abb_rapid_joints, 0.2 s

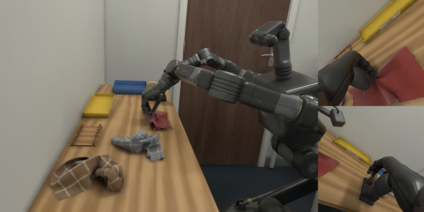R joints 132 84 -89 132 -122 69 -123, 527 -335 933, 42 -3 -91, 90 -7 42, 30, tips 15 24 124, 24 69 125, 6 70 125, -10 40 66, -21 39 59. L joints 123 -1 -97 69 72 -76 73, 643 -100 841, 0 0 -100, -100 2 0, 0, tips 15 -35 122, 21 -45 124, 4 -43 123, -12 -52 120, -28 -70 109. Torso joints 99. Base. Camera 710 984 1231, -9 -94 -32, -100 8 6
T_ROB_R: MoveAbsJ [131.6,83.6,-89.4,131.5,-122.1,68.7,-122.7], vmax, fine, tool0;
T_ROB_R: g_MoveTo 30.3;
T_ROB_R: Set_thumb [14.9,24.1,124.1];
T_ROB_R: Set_index [23.8,69.3,125.1];
T_ROB_R: Set_middle [6.2,69.6,125.0];
T_ROB_R: Set_ring [-9.9,40.0,65.9];
T_ROB_R: Set_little [-21.1,39.1,59.3];
T_ROB_L: MoveAbsJ [123.4,-1.3,-97.2,69.4,72.1,-75.9,73.3], vmax, fine, tool0;
T_ROB_L: g_MoveTo 0.0;
T_ROB_L: Set_thumb [14.7,-34.7,121.8];
T_ROB_L: Set_index [21.2,-44.7,123.7];
T_ROB_L: Set_middle [3.6,-42.5,123.0];
T_ROB_L: Set_ring [-12.4,-51.9,120.3];
T_ROB_L: Set_little [-27.9,-69.6,109.1];
Set_torso [99.4];
Set_base [0.0,0.0,0.0];

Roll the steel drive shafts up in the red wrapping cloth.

T_ROB_R: g_MoveTo 30.2;
T_ROB_R: Set_thumb [14.6,23.4,124.3];
T_ROB_R: Set_index [23.6,69.8,125.2];
T_ROB_R: Set_middle [6.2,69.6,125.1];
T_ROB_R: Set_ring [-10.0,40.2,65.5];
T_ROB_R: Set_little [-20.8,39.1,59.3];
T_ROB_L: MoveAbsJ [123.5,-1.3,-97.2,69.6,72.1,-76.0,73.4], vmax, fine, tool0;
T_ROB_L: g_MoveTo 0.4;
T_ROB_L: Set_thumb [18.8,-59.0,110.9];
T_ROB_L: Set_index [18.5,-29.2,115.7];
T_ROB_L: Set_middle [5.1,-37.7,119.9];
T_ROB_L: Set_ring [-11.4,-50.2,120.3];
T_ROB_L: Set_little [-27.9,-68.1,109.1];
Set_base [0.0,0.2,0.0];
